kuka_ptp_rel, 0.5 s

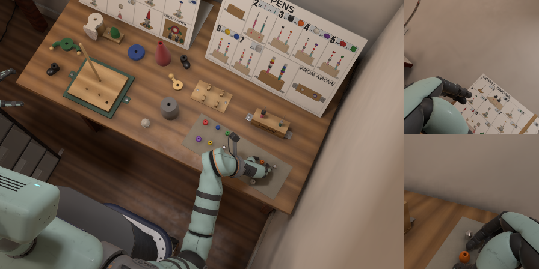R joints 17 15 -6 99 4 -109 151, 509 -364 15, 56 -8 -82, -14 -99 0, 13, tips 13 21 104, 13 58 105, 6 36 62. L joints -35 32 13 137 53 -4 72, 350 329 209, 72 -69 -1, -69 -72 -9, 81, tips 13 10 103, 18 -89 104, 3 -89 105. Torso joints 246. Base. Camera 141 -353 1368, 26 13 -96, 44 -90 -1

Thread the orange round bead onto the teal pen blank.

R: GRIP(6.6)
R: SET_thumb({thumb_x -0.9, thumb_y 3.9, thumb_z 0.0})
R: SET_index({index_x 0.1, index_y -5.4, index_z 0.1})
